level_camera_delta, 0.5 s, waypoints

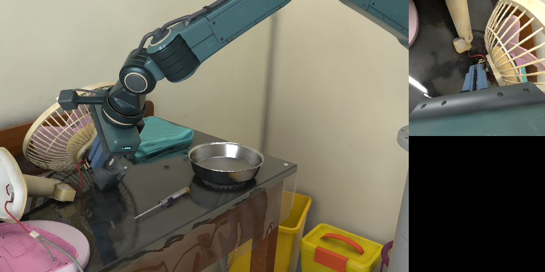R -173 353 813, -40 82 41, -38 -55 74, 5. Camera 426, 1 35 94, 100 -4 0

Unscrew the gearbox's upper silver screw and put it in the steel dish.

R503503496532434467495
